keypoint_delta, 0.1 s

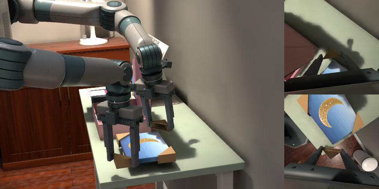R -85 521 1108, -1 100 0, 84 0 -55, 76. L 35 517 1367, 10 98 16, 84 0 -55, 76. Base. Camera 580, -2 28 96, 100 5 0

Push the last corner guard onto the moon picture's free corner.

R506516509509500495494499505 L496517494492499506507500495 B500500500
